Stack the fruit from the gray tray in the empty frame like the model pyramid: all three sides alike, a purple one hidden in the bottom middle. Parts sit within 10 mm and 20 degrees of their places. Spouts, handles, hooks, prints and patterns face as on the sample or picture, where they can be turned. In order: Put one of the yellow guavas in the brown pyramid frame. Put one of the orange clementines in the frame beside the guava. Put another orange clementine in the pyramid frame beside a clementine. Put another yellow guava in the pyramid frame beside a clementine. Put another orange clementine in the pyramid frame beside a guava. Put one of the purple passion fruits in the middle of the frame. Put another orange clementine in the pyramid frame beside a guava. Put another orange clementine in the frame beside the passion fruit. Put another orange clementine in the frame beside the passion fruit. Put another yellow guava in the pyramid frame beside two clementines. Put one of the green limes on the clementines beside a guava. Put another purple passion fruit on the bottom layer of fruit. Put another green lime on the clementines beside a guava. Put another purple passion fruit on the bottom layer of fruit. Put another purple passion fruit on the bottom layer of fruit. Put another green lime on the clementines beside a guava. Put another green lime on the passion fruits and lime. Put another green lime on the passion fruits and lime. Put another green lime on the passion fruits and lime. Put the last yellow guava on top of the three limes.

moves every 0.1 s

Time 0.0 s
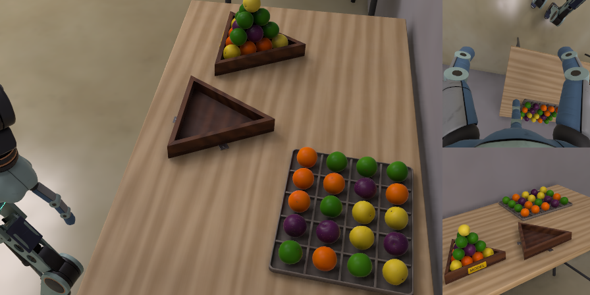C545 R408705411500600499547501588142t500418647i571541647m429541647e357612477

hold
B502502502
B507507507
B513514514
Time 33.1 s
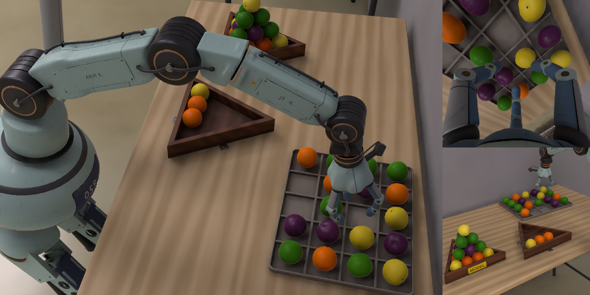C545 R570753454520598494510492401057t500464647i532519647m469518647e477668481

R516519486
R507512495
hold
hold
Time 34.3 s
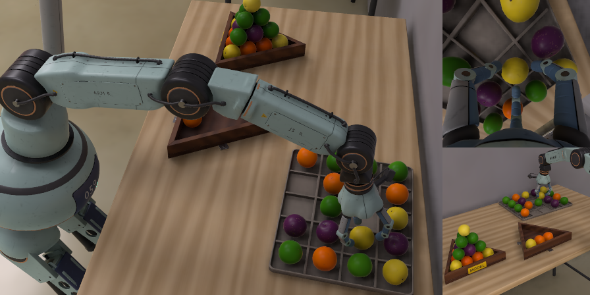C545 R575767450521598493509491401057t500464647i532519647m469518647e482685479

R501506500
R500503500t500506500i496497500m505497500
Rt500502500i499500500m501499500
Rt500505498i495498498m505497498
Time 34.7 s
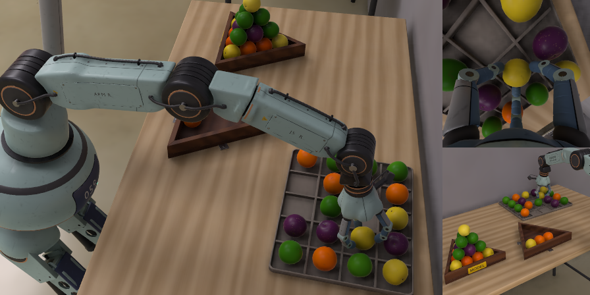C545 R576769450521598493510491401050t500468647i529517647m472517647e482686479

Rt500508497i490495497m510494496
Rt500510496i488493496m512492495
Rt500509497m512493496
hold
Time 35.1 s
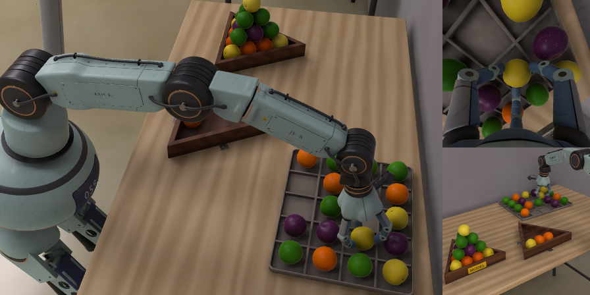C545 R576769450521598493510491401046t500470646i528516646m473516646e482686479

hold
R501498500
R501495500
R500490500
R498484501
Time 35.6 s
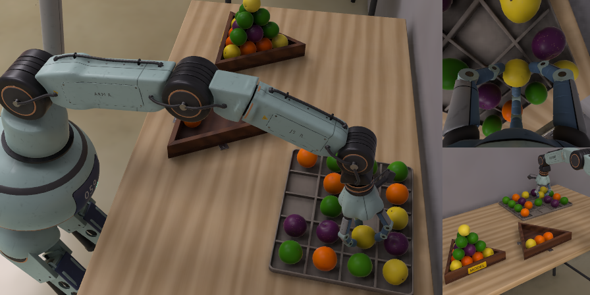C545 R576767450521598493510491401046t500470646i528516646m473516646e482685479

R494477504
R490472508500499501500
R480473517500497504500
R471478525501495506500
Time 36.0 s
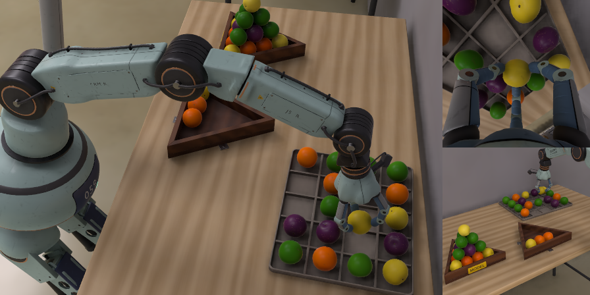C545 R571757454519598493512491401046t500470646i528516646m473516646e479671481

R464484531500493508500
R459491535500492510500
R458496537500492511500
R458498537501492511500
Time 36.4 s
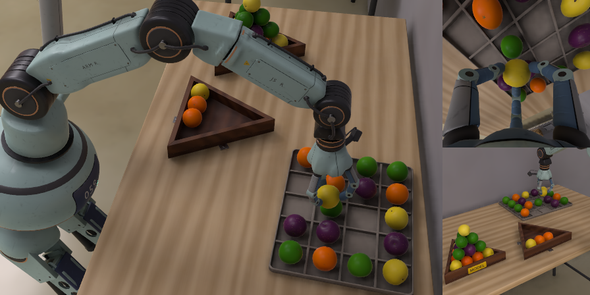C545 R555752469507600495523493403046t500470646i528516646m473516646e472654489

R457498537501491511500
R458498537500491511500
R459498537500491511500
R459498537500491511500
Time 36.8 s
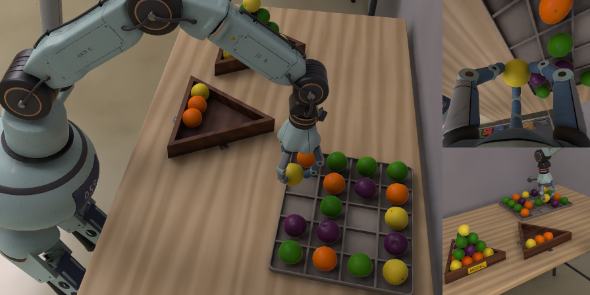C545 R536751486493600495537498407046t500470646i528516646m474516646e466644496

R458498537500491511500
R458499537501492511500
R458499537501492511500
R458499537500491511500
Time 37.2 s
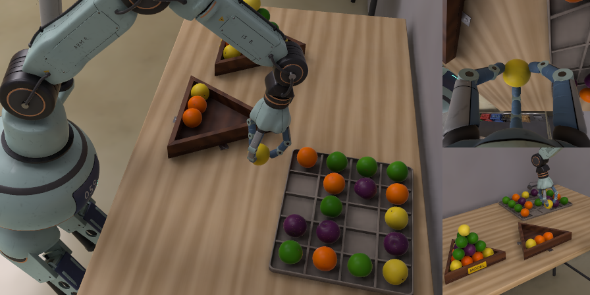C545 R518751502478597494548505412046t500470646i528516646m474516646e461638503

R458499538500491511500
R458499538500492511500
R458499538501492511500
R459499537501492510500
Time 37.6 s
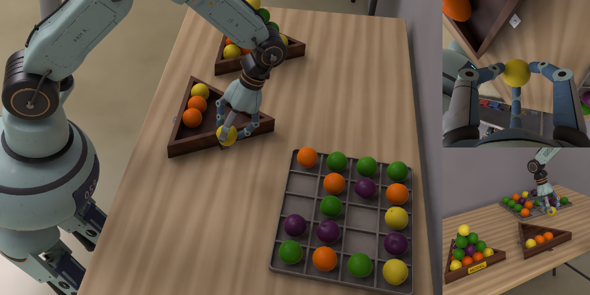C545 R500750519465593490557514419046t500470646i528516646m474516646e457634511

R459500537500492510500
R459502537500492510500
R464507532501494508500
R471511526501497505500
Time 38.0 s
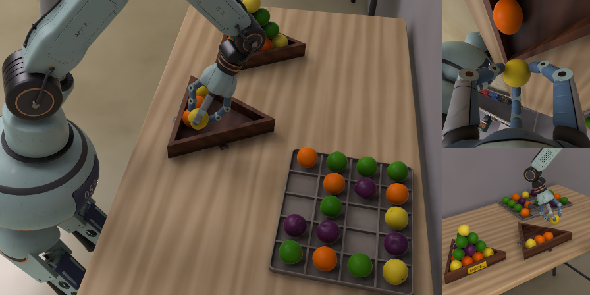C545 R483751534454588486564521426046t500470646i528516646m474516646e455633520

R481515517
R491516507
R498510502
R500503501500500500500
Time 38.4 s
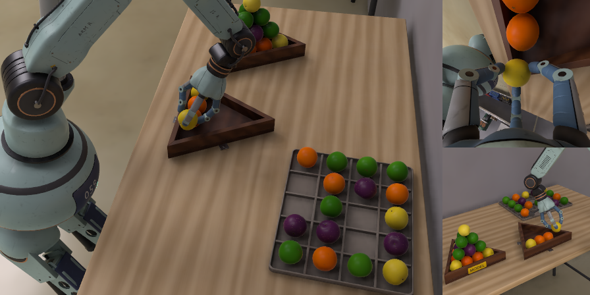C545 R478757539453587486564523427046t500470646i528516646m474516646e457635523

R500500500
hold
hold
R500507500
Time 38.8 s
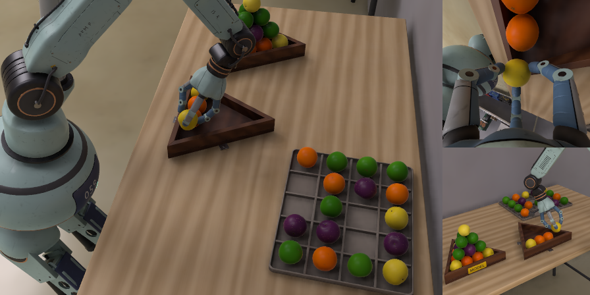C545 R478757539453587486564523427046t500470646i528516646m474516646e457635523

R500514500
R500517500
R501517500
R501514500
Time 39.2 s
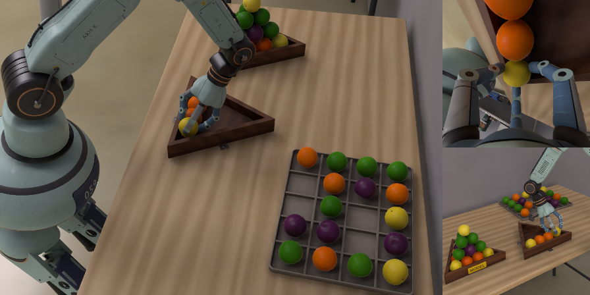C545 R478765539453587486564523427046t500470646i528516646m474516646e460639524

R500510500t500506498i491495497m507495497
R500506500t500502499i497498499m503498499
Rt500499500i501501500m499501500
Rt500497500i503502500m497502500
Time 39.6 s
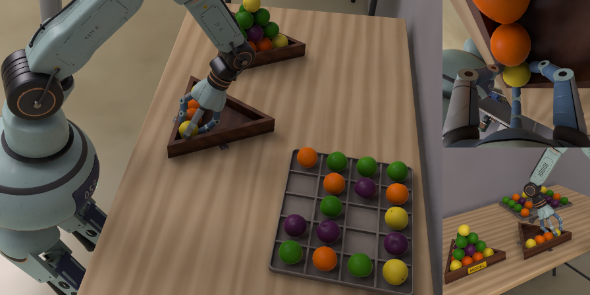C545 R478767539453587486564523427049t500468646i529517646m472516646e462641525

R500500500t500496500i504502500m497502500
hold
Rt500497500i501501500m498501500
R501499500
R504493500
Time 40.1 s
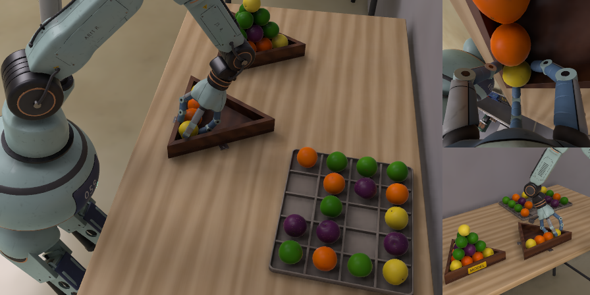C545 R478767539453587486564523427056t500464646i532518646m469518646e462641525

R508485500m499500500
R519479498501500498500
R530478495501499496500
R540482491502499493500
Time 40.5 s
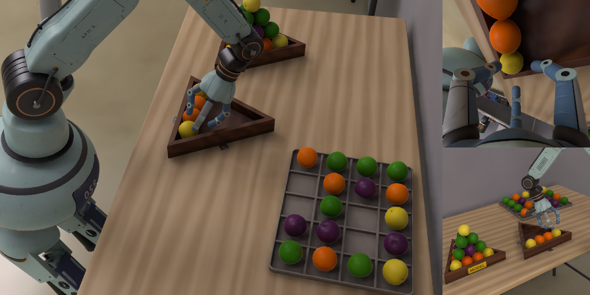C545 R486759538456589487565522427057t500464646i532518646m469518646e460638523

R546487487503500491500
R548492484503500490500
R548495484503499489500
R549497484503499489500
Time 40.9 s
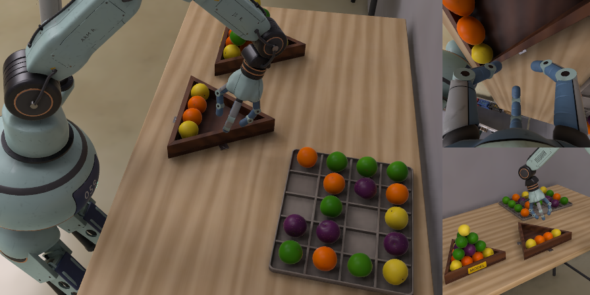C545 R507755531469595490568515429057t500464646i532518646m469518646e462639518

R548497484503499489500
R548497483504499489500
R549497483504499489500
R549498483503500488500
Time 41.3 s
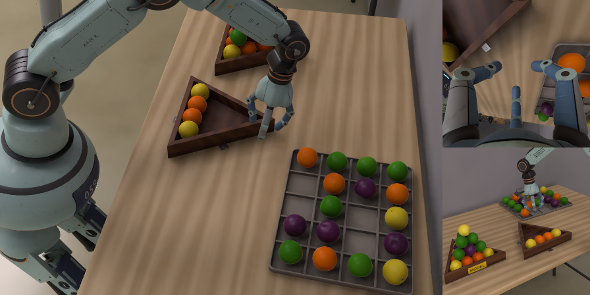C545 R528753524484599495571508430057t500464646i532518646m469518646e466644513

R548499484503500489500
R548503485503499490500
R544508485502499491500
R530515489501500494500
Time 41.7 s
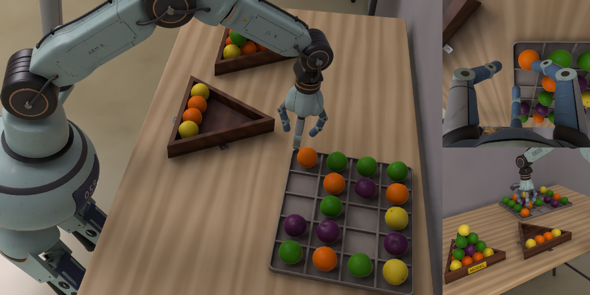C545 R548754516498600499572500431057t500464646i532518646m469518646e472652509

R517518495501500497500
R507513499
hold
R500500500
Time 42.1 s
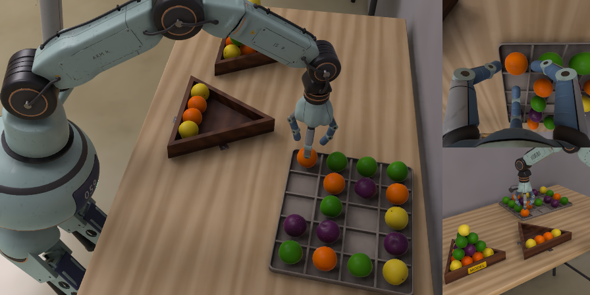C545 R553759515500600499572499431057t500464646i532518646m469518646e475657508

hold
hold
R500507500
R500514500
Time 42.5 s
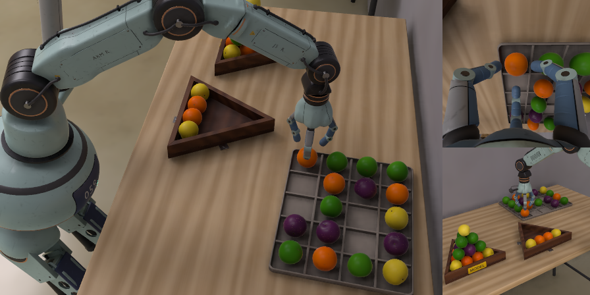C545 R553761515501600499572499431057t500464646i532518646m469518646e475657508

R501518500
R501517500500500499500
R500514500
R500510500t500504500i496498500m504498500
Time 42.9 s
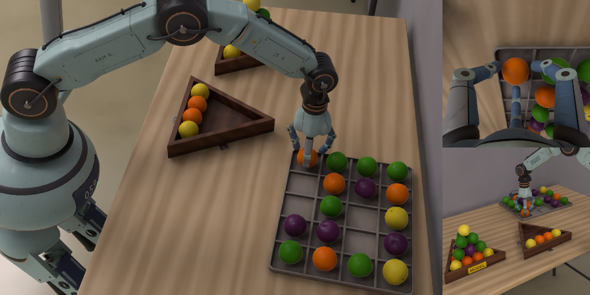C545 R553768515501600499572499431057t500464646i532518646m469518646e477661509

R500506500
R500503500t500504500i496498500m504498500
Rt500504500i496498500m501499500
Rt500501500i499499500m502499500
